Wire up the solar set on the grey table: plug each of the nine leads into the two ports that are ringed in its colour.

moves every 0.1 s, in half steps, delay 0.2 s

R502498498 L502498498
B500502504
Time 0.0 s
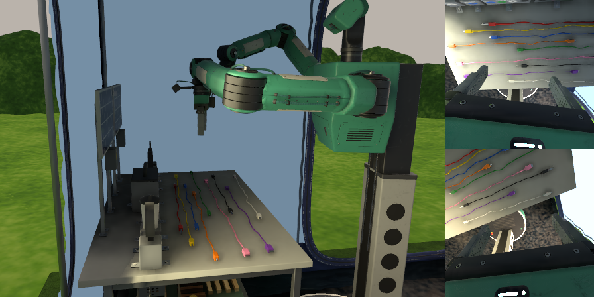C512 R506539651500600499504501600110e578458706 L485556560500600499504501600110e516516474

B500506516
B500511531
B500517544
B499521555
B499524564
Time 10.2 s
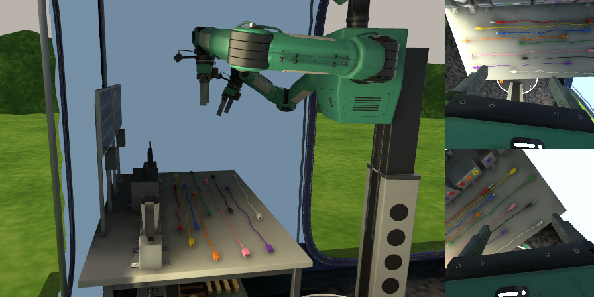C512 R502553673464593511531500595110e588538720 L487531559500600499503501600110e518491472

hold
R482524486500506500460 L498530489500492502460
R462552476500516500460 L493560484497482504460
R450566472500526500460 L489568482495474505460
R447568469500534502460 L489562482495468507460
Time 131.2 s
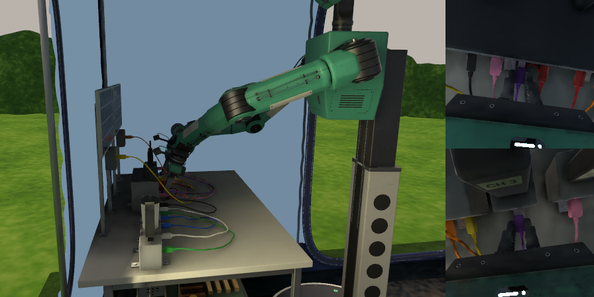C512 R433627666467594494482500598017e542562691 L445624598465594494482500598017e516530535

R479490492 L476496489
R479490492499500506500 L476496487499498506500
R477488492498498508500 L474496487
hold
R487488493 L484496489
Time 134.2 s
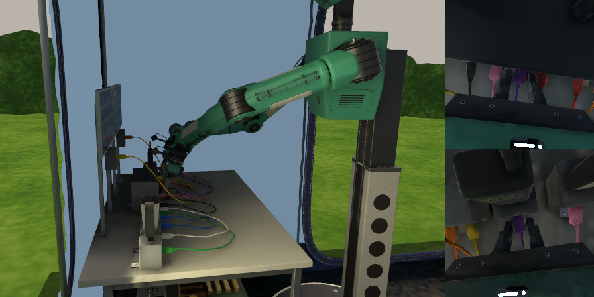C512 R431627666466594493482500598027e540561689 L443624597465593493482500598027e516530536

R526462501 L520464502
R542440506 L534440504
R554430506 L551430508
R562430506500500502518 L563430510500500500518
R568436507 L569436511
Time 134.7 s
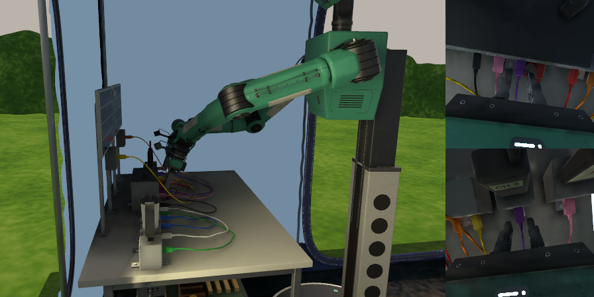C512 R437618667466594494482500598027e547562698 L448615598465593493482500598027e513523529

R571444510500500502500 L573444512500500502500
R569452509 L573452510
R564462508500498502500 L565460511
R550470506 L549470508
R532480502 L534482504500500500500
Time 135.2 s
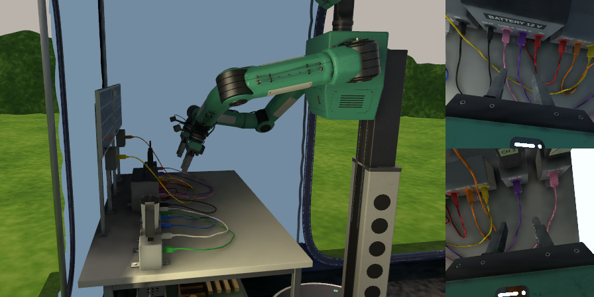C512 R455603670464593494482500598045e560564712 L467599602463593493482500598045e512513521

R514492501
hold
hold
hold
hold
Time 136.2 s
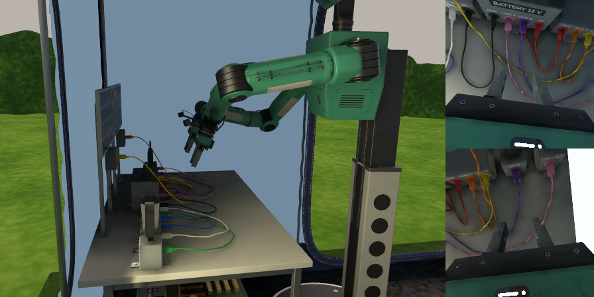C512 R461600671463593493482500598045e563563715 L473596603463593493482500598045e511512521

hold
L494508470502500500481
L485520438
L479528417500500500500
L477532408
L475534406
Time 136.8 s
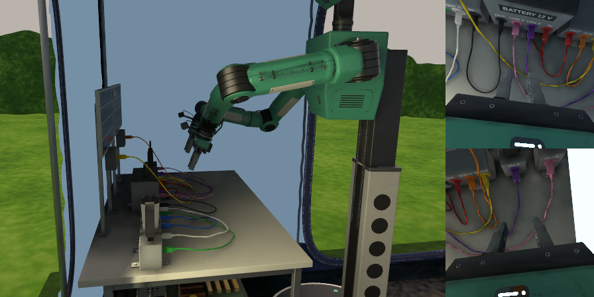C512 R461600671463593493482500598045e563563715 L471599594463593493482500598026e512513516

L477532406
L479532410
L479532417
L484526434
L489518453
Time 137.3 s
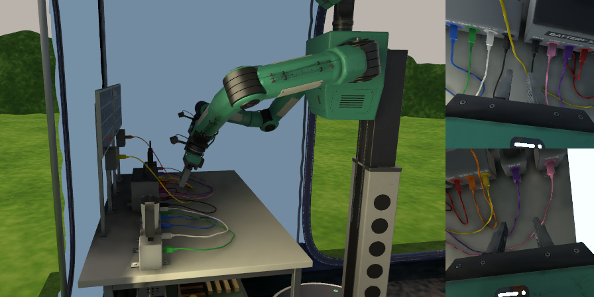C512 R461600671463593493482500598045e563563715 L464609569463593493482500598026e517515498

L494508477
hold
hold
L504498499
hold
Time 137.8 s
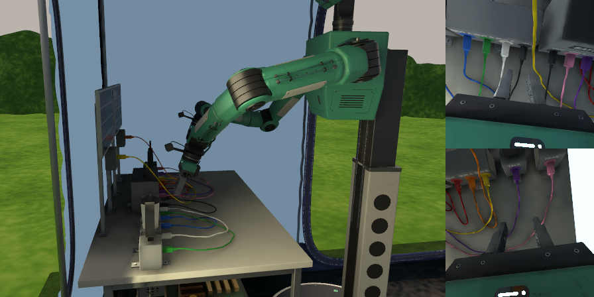C512 R461600671463593493482500598045e563563715 L461612561463593493482500598026e520516493

L500504498500500500496
L494518501
L490532500
L486538499
L488538498
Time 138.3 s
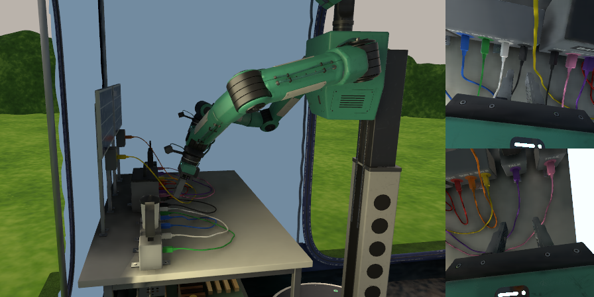C512 R461600671463593493482500598045e563563715 L460615561463593493482500598022e520517494

L490530498
L494518499
L498510498
L498504498
hold
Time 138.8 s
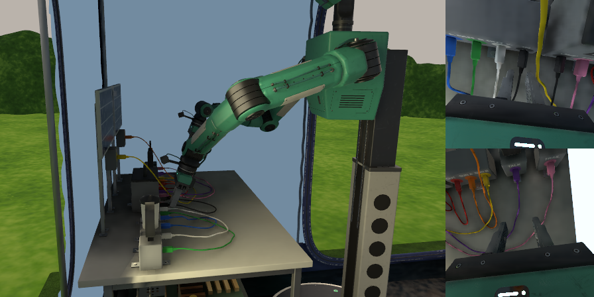C512 R461600671463593493482500598045e563563715 L457624561464593493482500598022e520523498

hold
L502496500500500502478
hold
L502498498500500500500
hold
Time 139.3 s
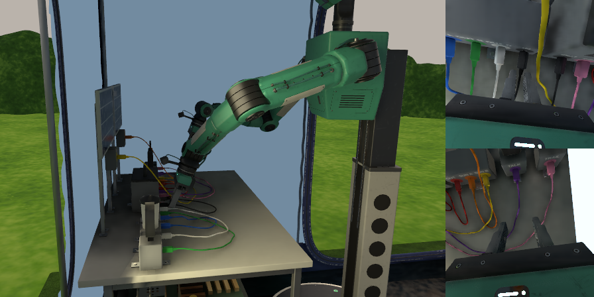C512 R461600671463593493482500598045e563563715 L456624561463593493482500598007e520524498

hold
L497498495
L491498494500500502500
L485498491499500504500
L480498488499498506500
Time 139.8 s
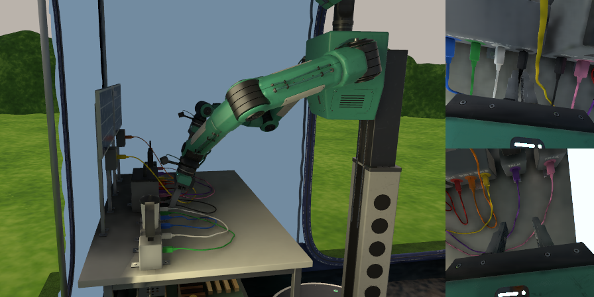C512 R461599671463593493482500598045e563563715 L456624561463593493482500598006e520524498

L478496488
L482496488
R498498498 L489496492499500504500
L495496495
hold
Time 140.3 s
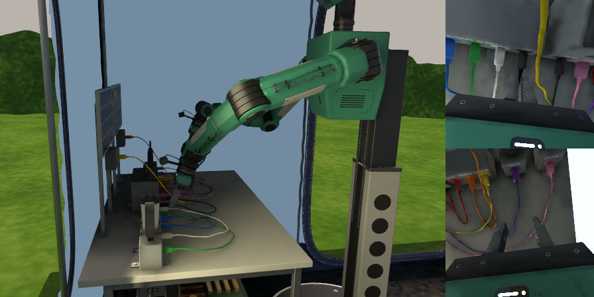C512 R461599671463593493482500598045e563563715 L456624561463593493482500598006e520524499

L495496495500498502500
hold
hold
L502498498500500500500
hold
hold
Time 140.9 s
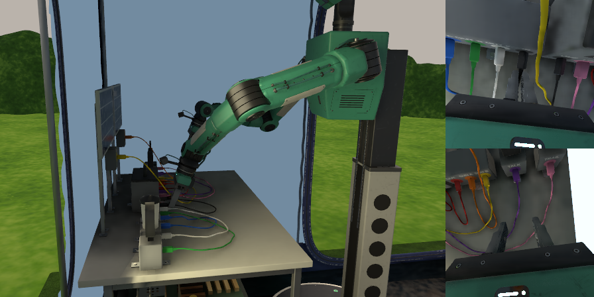C512 R461599671463593493482500598045e563563715 L456624561463593493482500598006e520524498

hold
L502498498500500500518
hold
hold
hold
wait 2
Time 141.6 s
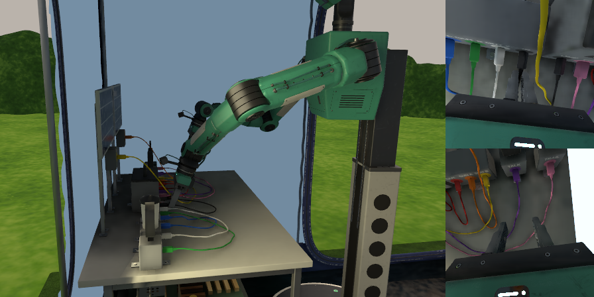C512 R461599671463593493482500598045e563563715 L456624561463593494482500598006e520524498

L502496498
L512474500500500502500
L528446503
L548428507
L565420511500500500521
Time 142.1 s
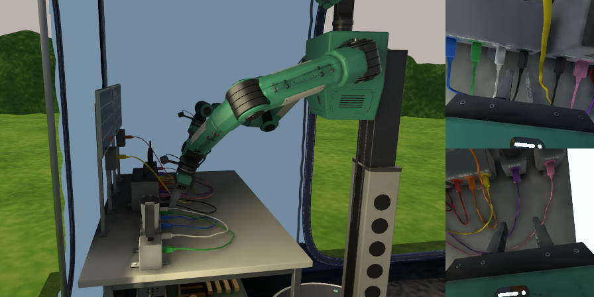C512 R460600671464593493482500598045e563563715 L457622561463593493482500598024e520522497

L571422512
L569428513500500498500
L559442511
L545458509
L527476505
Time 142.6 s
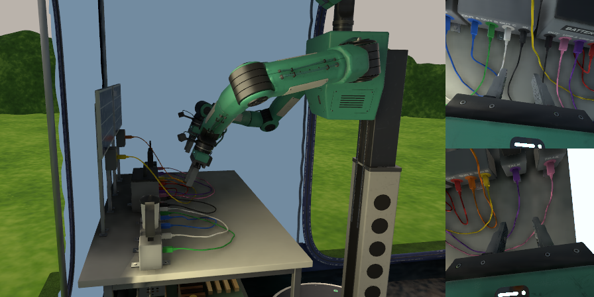C512 R461599671463593493482500598045e563563715 L473602564462592493482500598045e521511488

hold
hold
L502498498
hold
hold
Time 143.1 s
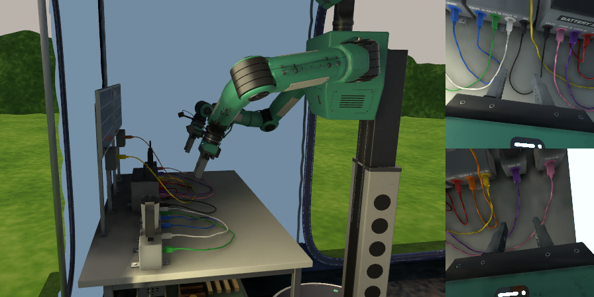C512 R461599671463593493482500598045e563563715 L479596565463593493482500598045e522509486

hold
hold
hold
hold
hold
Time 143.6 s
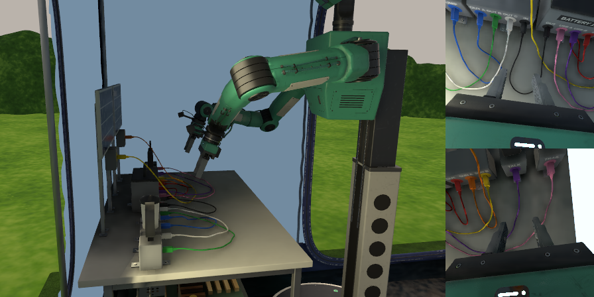C512 R461599671463593493482500598045e563563715 L479596565463593493482500598045e522509486

hold
hold
hold
hold
hold
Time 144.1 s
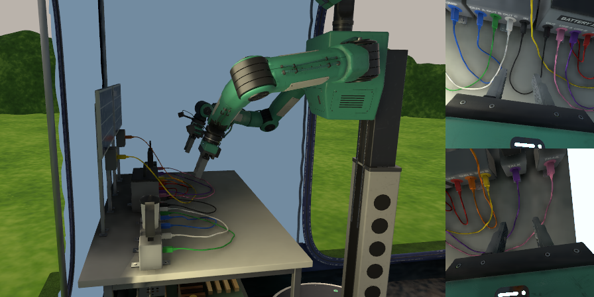C512 R461599671463593493482500598045e563563715 L479596565463593493482500598045e522509486

done
